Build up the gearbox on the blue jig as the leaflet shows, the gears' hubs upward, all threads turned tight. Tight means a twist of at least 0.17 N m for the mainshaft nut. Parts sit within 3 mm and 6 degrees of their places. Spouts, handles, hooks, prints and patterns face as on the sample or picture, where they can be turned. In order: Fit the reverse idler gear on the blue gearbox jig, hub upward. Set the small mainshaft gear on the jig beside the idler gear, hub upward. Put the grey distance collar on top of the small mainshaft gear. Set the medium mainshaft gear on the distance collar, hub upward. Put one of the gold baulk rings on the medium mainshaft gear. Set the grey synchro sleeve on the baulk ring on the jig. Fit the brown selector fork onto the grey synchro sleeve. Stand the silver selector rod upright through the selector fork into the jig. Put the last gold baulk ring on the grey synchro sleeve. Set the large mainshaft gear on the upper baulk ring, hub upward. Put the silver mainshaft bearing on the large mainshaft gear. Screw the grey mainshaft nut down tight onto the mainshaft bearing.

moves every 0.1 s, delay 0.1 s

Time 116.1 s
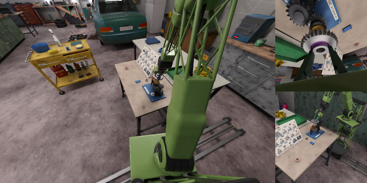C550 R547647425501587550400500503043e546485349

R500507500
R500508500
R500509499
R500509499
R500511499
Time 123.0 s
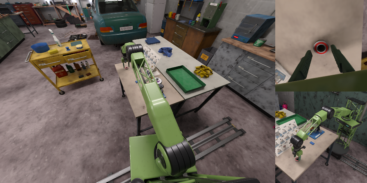C550 R458696525500600500405500469060e492592423

R500512500
R500504500
hold
R500500500
R500500500500501500479
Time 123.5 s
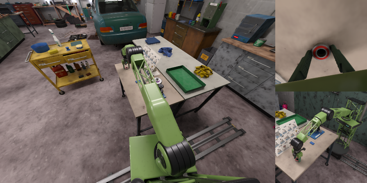C550 R458701525500600500405500469060e491593423

hold
hold
hold
hold
hold
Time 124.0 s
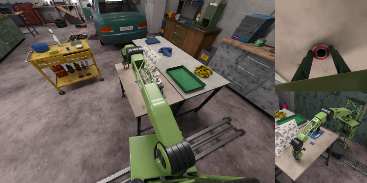C550 R458701525500600500405500469050e491593423

hold
hold
R499494500
R500487500
R504478496
R509473490
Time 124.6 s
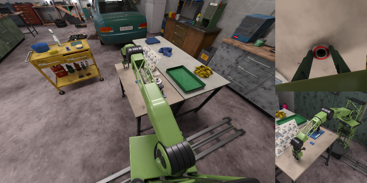C550 R458698525500600500405500469050e492589422

R517474480500501500500
R525479471
R531481465499502500500
R533481462499503500500
R533481460
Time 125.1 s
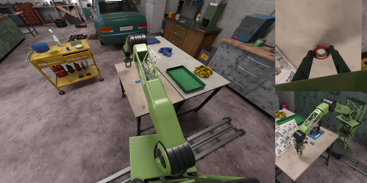C550 R469687513500600501404500471050e498567416

R533480460500502500500
R533480461499503500500
R533481461499503499500
R533482462499503499500
R534481462499503500500
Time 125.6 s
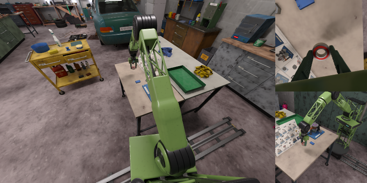C550 R487677492500600501403500476050e508541404

R534481462499503500500
R533481461500503500500
R533481461500504500500
R533481461499504500500
R533481462499504499500
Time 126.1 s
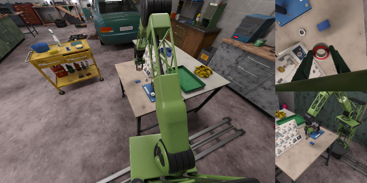C550 R505667471500600501402500482050e520521391

R533481462499503499500
R533481462499504500500
R534482462500504500500
R534483461500504500500
R534484460499505500500
